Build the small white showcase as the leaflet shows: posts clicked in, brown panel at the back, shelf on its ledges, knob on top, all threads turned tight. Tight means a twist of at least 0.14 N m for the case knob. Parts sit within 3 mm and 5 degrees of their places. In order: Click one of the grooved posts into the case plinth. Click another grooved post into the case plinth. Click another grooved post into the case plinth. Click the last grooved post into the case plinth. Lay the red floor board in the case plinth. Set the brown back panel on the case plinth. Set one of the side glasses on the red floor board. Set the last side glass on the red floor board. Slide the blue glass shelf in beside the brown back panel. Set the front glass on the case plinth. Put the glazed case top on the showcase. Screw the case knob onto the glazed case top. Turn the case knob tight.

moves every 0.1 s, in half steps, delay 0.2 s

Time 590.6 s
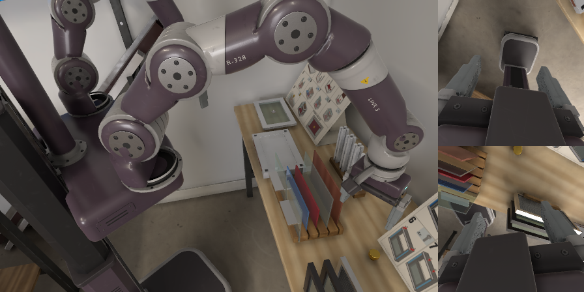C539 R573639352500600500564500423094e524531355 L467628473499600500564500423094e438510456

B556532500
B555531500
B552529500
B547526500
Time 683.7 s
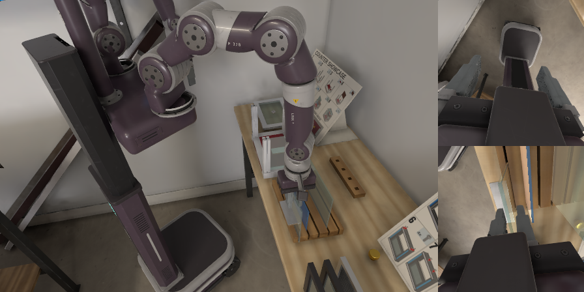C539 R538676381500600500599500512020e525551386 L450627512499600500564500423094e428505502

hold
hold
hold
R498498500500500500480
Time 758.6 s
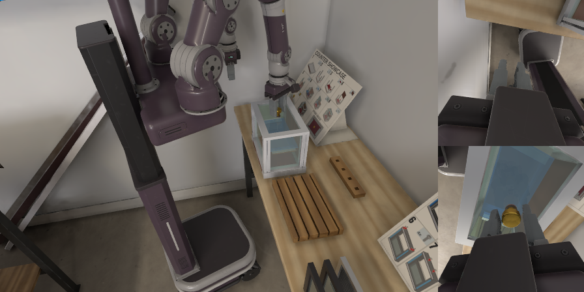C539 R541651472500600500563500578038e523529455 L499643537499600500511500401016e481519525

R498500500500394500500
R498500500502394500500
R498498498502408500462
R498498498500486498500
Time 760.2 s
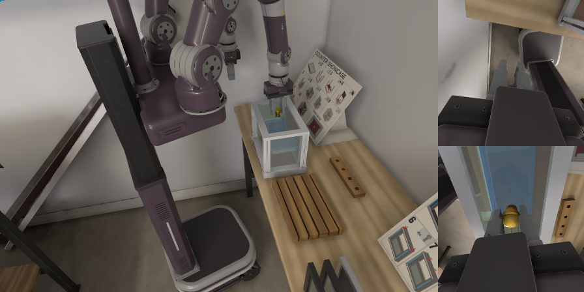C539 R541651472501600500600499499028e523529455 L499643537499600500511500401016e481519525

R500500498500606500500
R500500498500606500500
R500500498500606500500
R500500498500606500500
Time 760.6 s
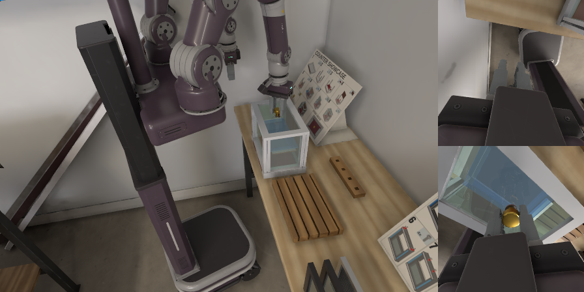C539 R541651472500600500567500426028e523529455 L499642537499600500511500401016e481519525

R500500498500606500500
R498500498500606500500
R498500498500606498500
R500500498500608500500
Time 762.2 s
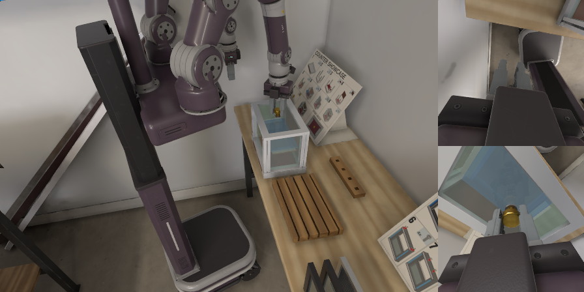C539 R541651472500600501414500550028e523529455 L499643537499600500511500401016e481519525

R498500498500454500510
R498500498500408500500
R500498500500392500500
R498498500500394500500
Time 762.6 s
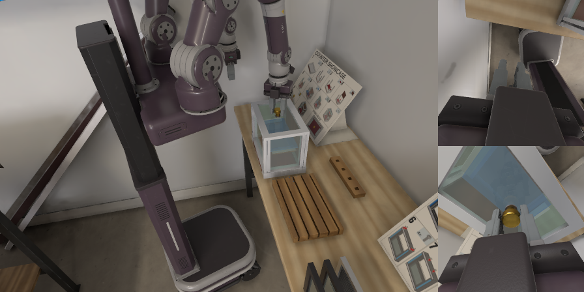C539 R541652472500600500404500528038e523529455 L499643537499600500511500401016e481519525

R498498498500394500500
R498498498500394500500
R498498498502394500500
R498500498502394500500
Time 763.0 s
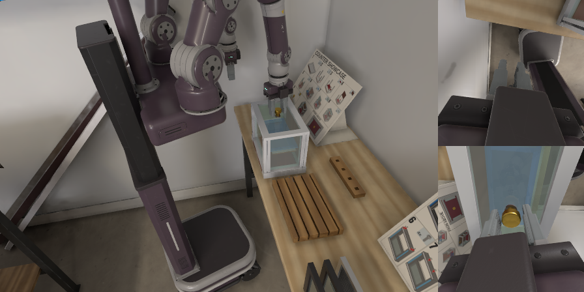C539 R541651472500600500414500449038e523529455 L499642537499600500511500401016e481519525

R500500498500394500500
R500498500500394500500
R498498500500394500500
R498498498500394500500
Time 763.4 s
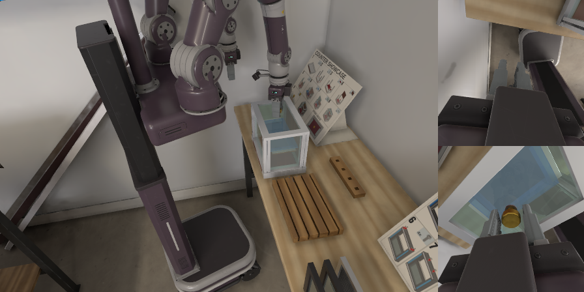C539 R541652472500600500479501402038e523529455 L499642537499600500511500401016e481519525

R498498498502394500500
R498498498502394500500
R500498498500394498500
R500498500500394498500
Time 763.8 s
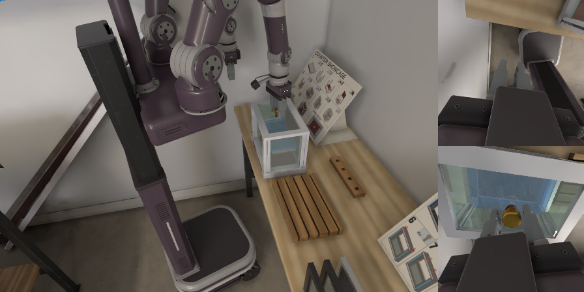C539 R541651472500600501566501424038e523529454 L499643537499600500511500401016e481519525

R498498500500394500500
R498500498500394500500
R498500498500394500500
R498498498500394500500
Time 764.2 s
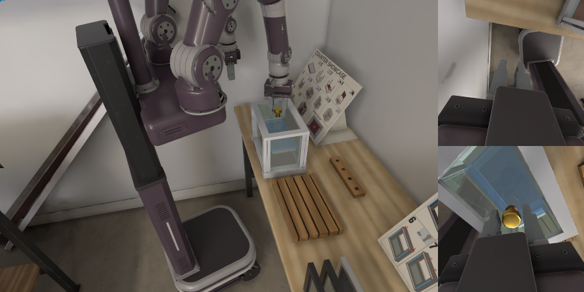C539 R541651472500600501599500487038e523529454 L499643537499600500511500401016e481519525

R498498498500392500500
R498498498500394498500
R498498498500394498500
R498498498500394500500
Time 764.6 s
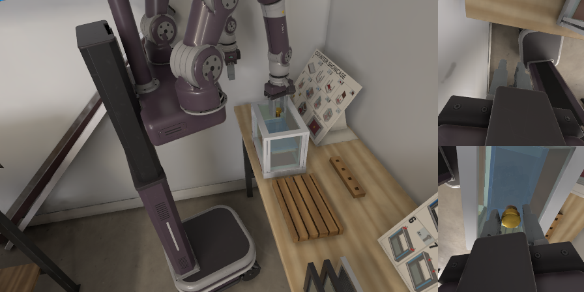C539 R541651472500600500577500564038e523529454 L499643537499600500511500401016e481519525

R498500498500394500500
R498500498502394500500
R498498498502394500500
R498498498500410500462
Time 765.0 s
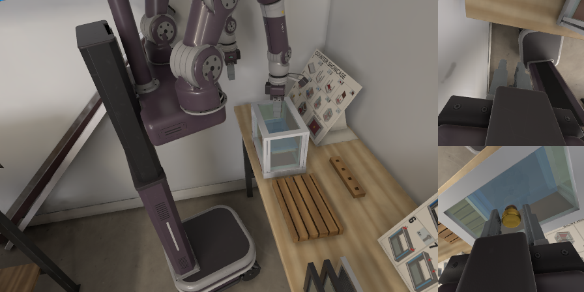C539 R541652472500600500505500600038e523529454 L499643537499600500511500401016e481519525

R498498498500486500500
R498498498500566500500
R500498498500602500500
R500500498500608500500
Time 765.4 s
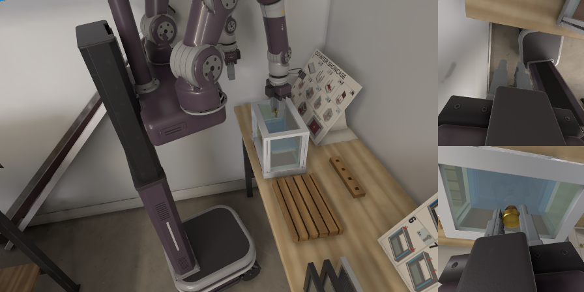C539 R541651472500600500473500596028e523529454 L499643537499600500511500401016e481519525

R498500498500606500500
R498500498500606500500
R498500498500606500500
R498500498500606500500
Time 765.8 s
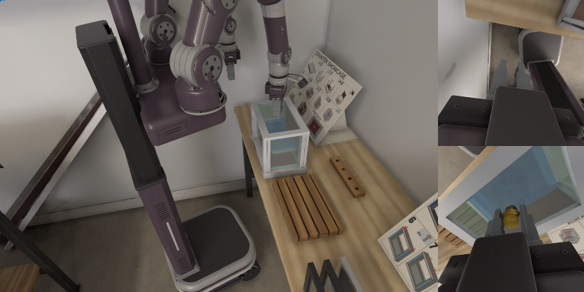C539 R541651472500600501551499586028e523529454 L499642537499600500511500401016e481519525

R498500498500606500500
R498500498500606502500
R498500498500608502500
R498500498500606500500
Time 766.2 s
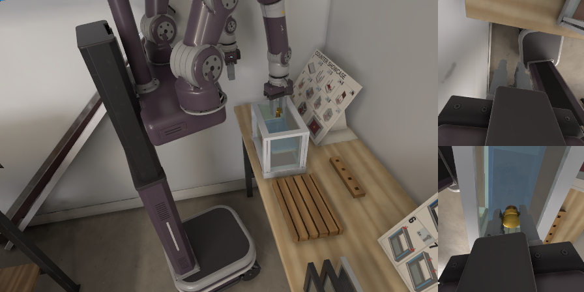C539 R541652472500600501598500520028e523529454 L499643537499600500511500401016e481519525

R498500498500606502500
R498500498500606502500
R498500498500606500500
R498500498500606500500
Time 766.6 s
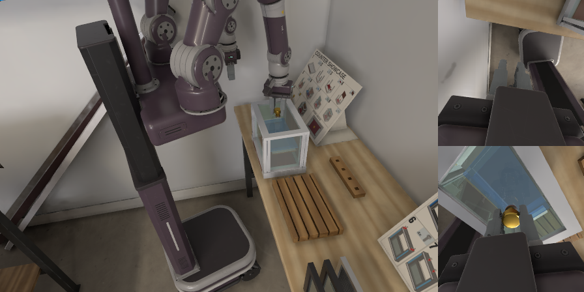C539 R541652472500600501581500442028e523529454 L499643537499600500511500401016e481519525

R498500498500606502500
R498500500500606500500
R498500500500608500500
R498500498500606500500
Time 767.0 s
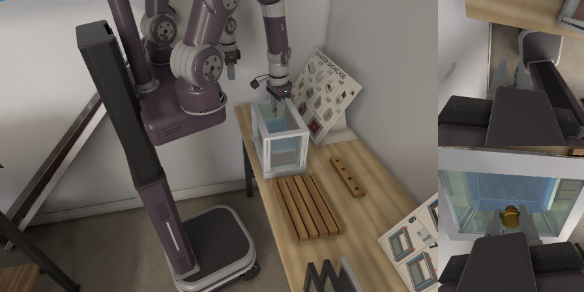C539 R541652472500600500513500401028e523529455 L499643537499600500511500401016e481519525

R498500498500608500500
R498500498500608500500
R498500498500606500500
R498500498500606500500
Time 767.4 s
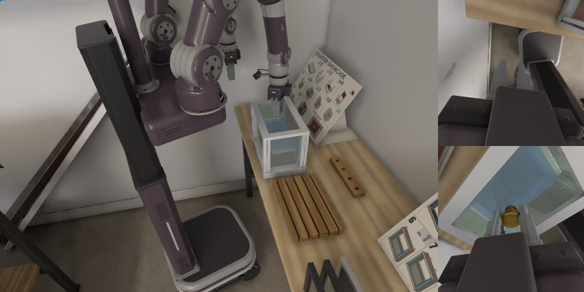C539 R541652472501600500436501423028e523529455 L499643537499600500511500401016e481519525

R498500500500606500500
R498500500500606500500
R498500498500606500500
R498500498500600500500
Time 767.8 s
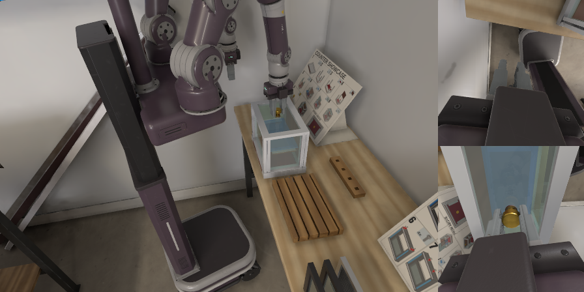C539 R541652472501600500400501495028e523529455 L499642537499600500511500401016e481519525

R500500498500560500500
R500500498500520500500
hold
hold
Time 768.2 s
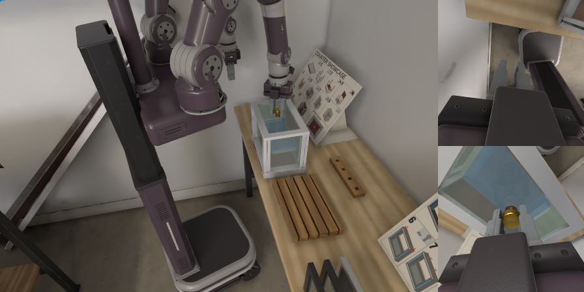C539 R541652472500600500413500550028e523529455 L499643537499600500511500401016e481519525

R500500500500458500510
R498500500500414500500
R498500498500400500500
R500498498500400500500
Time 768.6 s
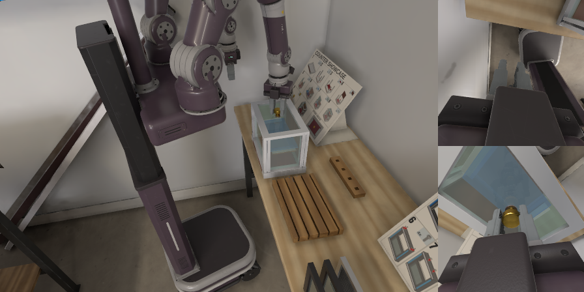C539 R541652472500600500405500531038e523529455 L499642537499600500511500401016e481519525

R500498498500402500500
R498498498500402500500
R498498500500402502500
R498498500500402502500
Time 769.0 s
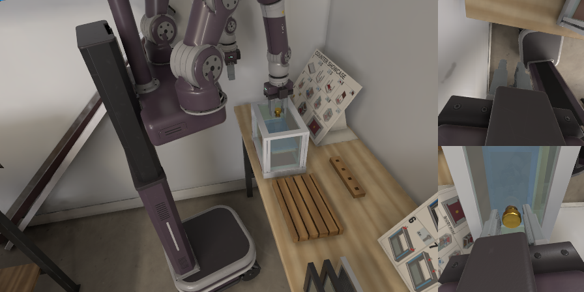C539 R541652472501600500410501456038e523529455 L499643537499600500511500401016e481519525

R498500498502402500500
R498500498502402500500
R498498498500402500500
R498498498500402500500
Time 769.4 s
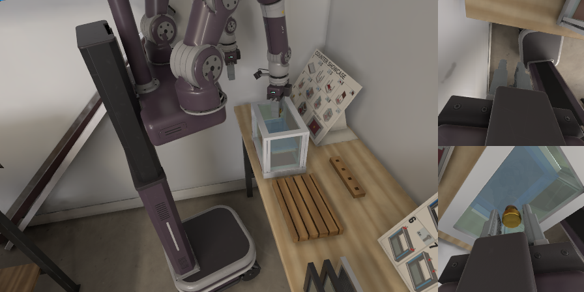C539 R541652472500600500466500406038e523529455 L499643537499600500511500401016e481519525

R498498498500402500500
R500498498500402500500
R500498500500402500500
R498498500500402500500e505498507 Le498500500
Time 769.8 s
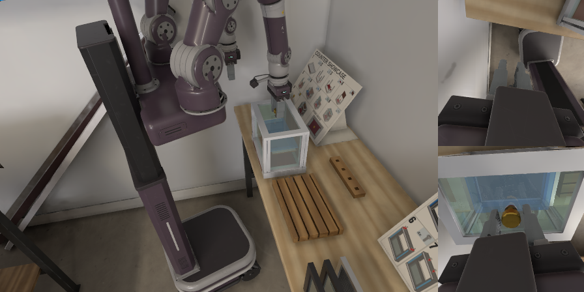C539 R541652472500600500540500408038e523529455 L499642537499600500511500401016e481519525

R498498498500402500500
R498500498500402500500
R498500498500402500500
R498498498500402500500
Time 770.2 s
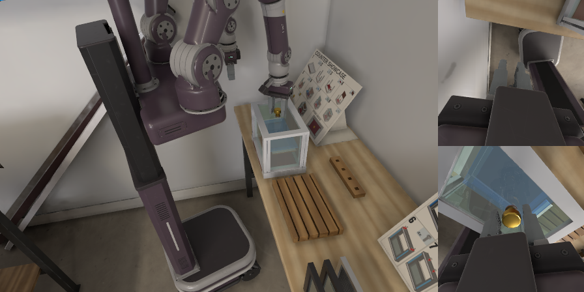C539 R541652472500600500592500462038e524529455 L499643537499600500511500401016e481519525

R498498498500404500500
R498498498500402500500
R498498498500402500500
R498500498500416500462
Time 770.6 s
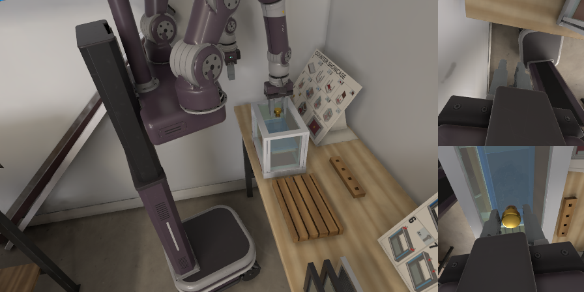C539 R541652472500600500593500536038e524529455 L499643537499600500511500401016e481519525

R498500498500482500500
R498498498500556498500
R498498498500586498500
R500498498500590500500
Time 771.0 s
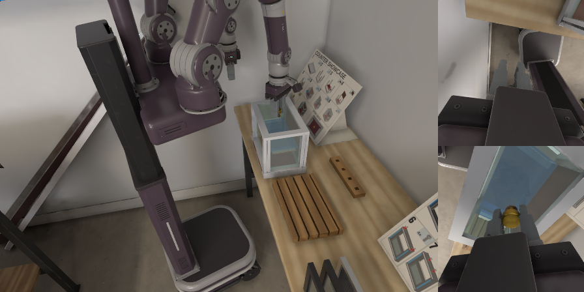C539 R541652472500600500577500564028e524529455 L499643537499600500511500401016e481519525

R500498498500592500500
R498498498500592498500
R498498498500590498500
R498498498500590498500
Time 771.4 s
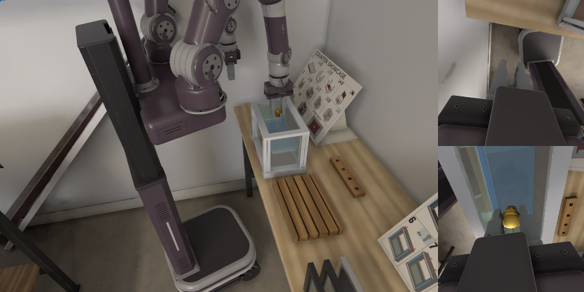C539 R541652472500600500599500490028e524529455 L499642537499600500511500401016e481519525

R498498498500592498500
R498498498500588498500
R498498498500576500500
R498498498498566500500
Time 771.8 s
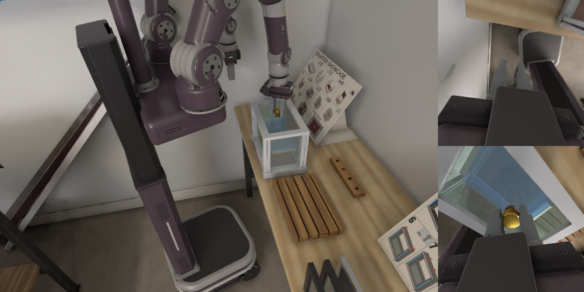C539 R541652472500600500575500434028e524529455 L499643537499600500511500401016e481519525

R498498498498562500500
R500498498498560500500
R500498498498560500500
R498498498498560498500
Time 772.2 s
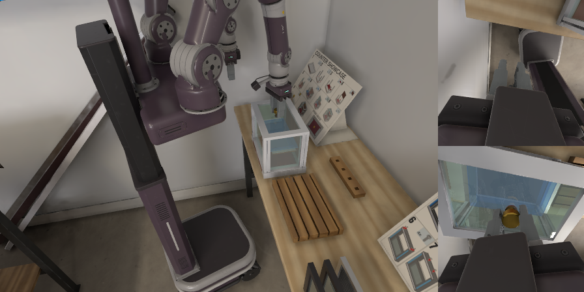C539 R541652472500600500533501406028e524529455 L499642537499600500511500401016e481519525

R498498498498560498500
R498498498498560500500
R498498498500560500500
R498498498500558500500
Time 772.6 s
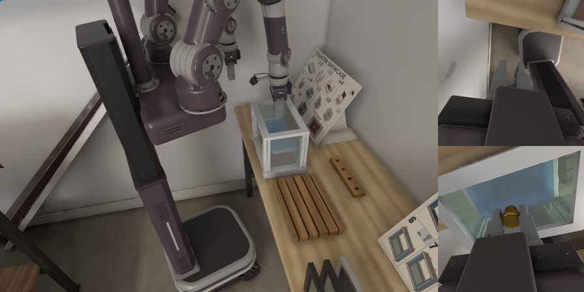C539 R541652472501600500487501401028e523529455 L499643537499600500511500401016e481519525

R498498498500488500500
R498498498500462500500
hold
hold
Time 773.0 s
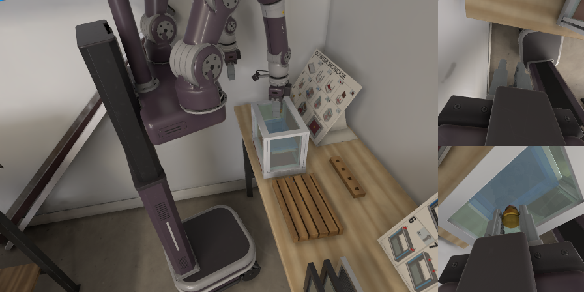C539 R541652472501600501474501403028e523529455 L499643537499600500511500401016e481519525

hold
R498498498500508500500
R498498498500516500500
R498498498500518500500
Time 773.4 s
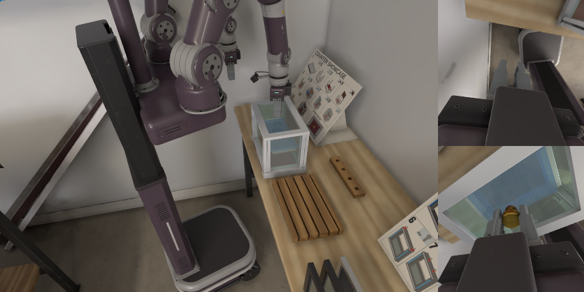C539 R541652472501600501473501404028e523529455 L499643537499600500511500401016e481519525

R498498498500518500500
R498498498500512500500
R498498498500506500500
hold
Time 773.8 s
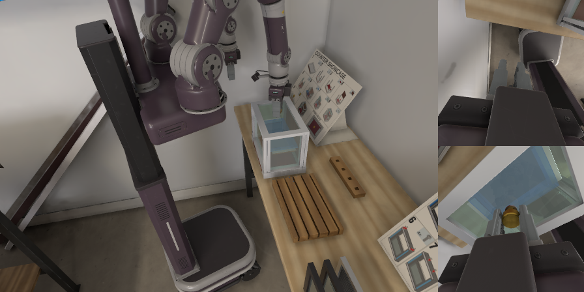C539 R541652472501600501463501407028e523529455 L499643537499600500511500401016e481519525

hold
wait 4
R498498498500502500516
hold
hold
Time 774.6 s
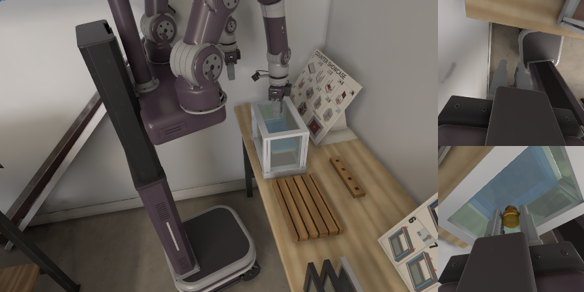C539 R541652472501600501462501408043e523529455 L499643537499600500511500401016e481519525

hold
R498492498
R498480498
R499464496500498500500
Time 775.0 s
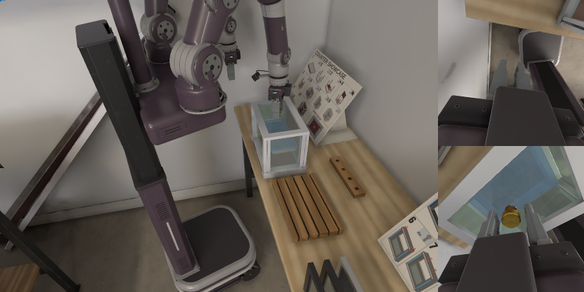C539 R541651472501600500461501408044e523529455 L499643537499600500511500401016e481519525

R501446494
R508442481500494500500
R516448460500486500500
R526464440500478500500
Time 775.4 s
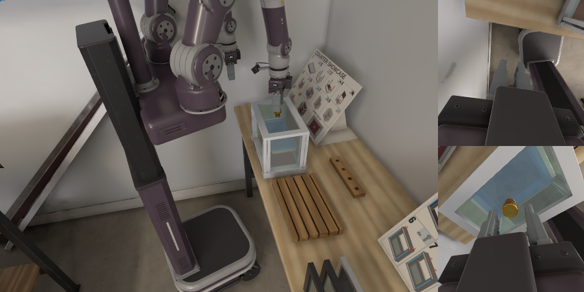C539 R542641470501600501464501407044e520520450 L499643537499600500511500401016e481519525

R533480423500472500500
R537490411498468502500
R540494408498468500500
R539496410498468500500
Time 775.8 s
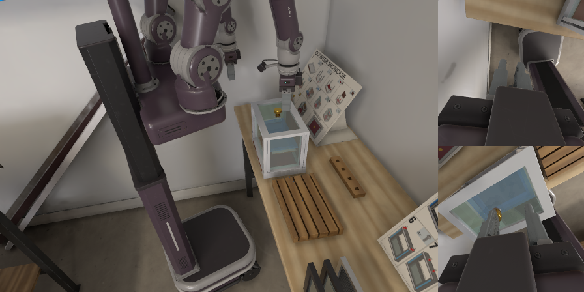C539 R549636455500600501483501401044e523515438 L499643537499600500511500401016e481519525

R537494409498468500500
R537494411498468500500
R536496415498470500500
R529496430498476498500
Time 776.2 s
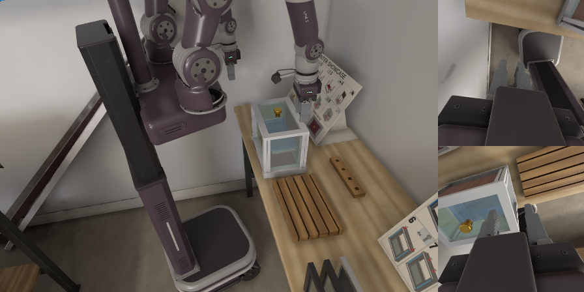C539 R557635435500600501508501400044e528515426 L499642537499600500511500401016e481519525

R519498453498482498500
R509498473496490499500
hold
hold
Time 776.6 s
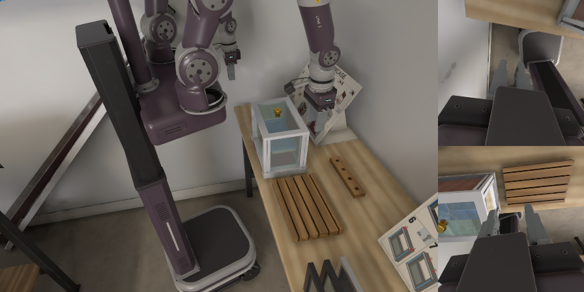C539 R562634424500600501521501402044e531515419 L499642537499600500511500401016e481519525

hold
hold
hold
hold
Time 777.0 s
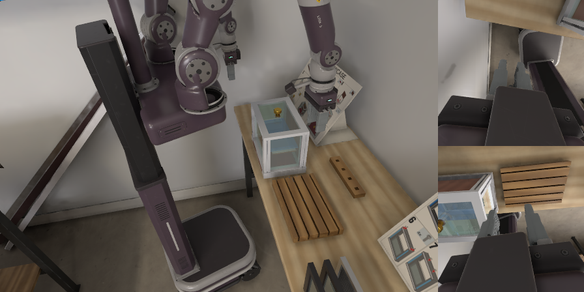C539 R562634424500600500521500402044e531515419 L499642537499600500511500401016e481519525

hold
hold
hold
hold
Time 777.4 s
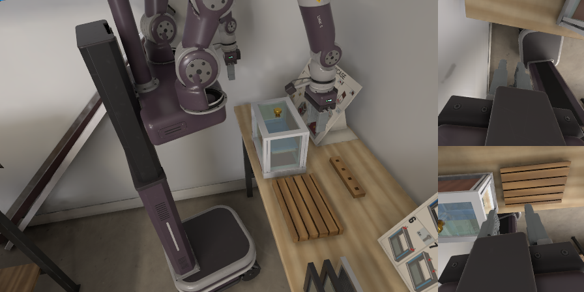C539 R562634424500600500521500402044e531515419 L499642537499600500511500401016e481519525

hold
hold
hold
hold
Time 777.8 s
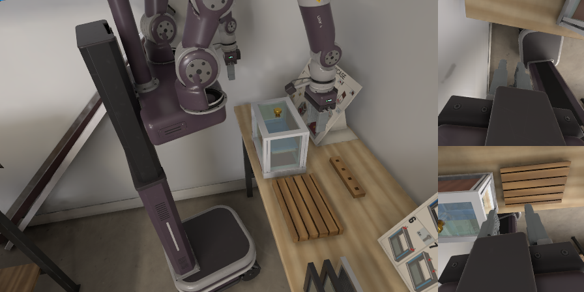C539 R562634424500600500521500402044e531515419 L499642537499600500511500401016e481519525

done
